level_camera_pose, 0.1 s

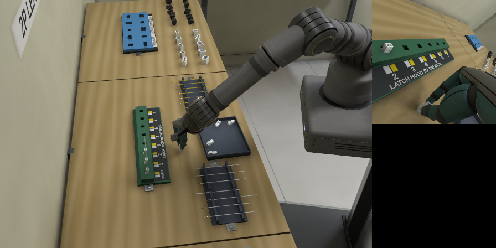R -16 819 918, -1 100 0, -42 0 91, 0, tips 13 32 105, 13 48 106, 5 37 59. Base. Camera 1647, 0 63 78, 100 0 0
R496705480499600500458500591000t500500500i500500500m500500500 B500500500

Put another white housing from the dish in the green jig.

Rt500506498i501494498
